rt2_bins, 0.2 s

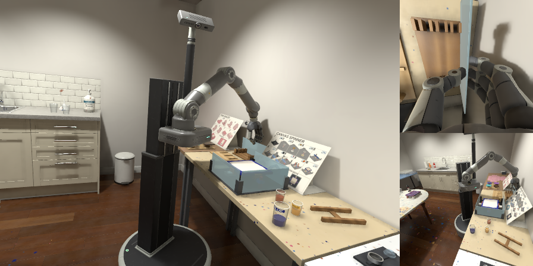R 260 694 131, 13 22 -97, 50 83 26, 0, tips 0 -11 175, 30 10 178, 0 10 178, -30 11 178. Base. Camera 797 -1028 516, -51 83 -20, 84 54 10

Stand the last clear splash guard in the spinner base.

0 127 127 143 128 128 128 255 128 128 128 128 128 128 128 128 128 128 128 128 128 128 128
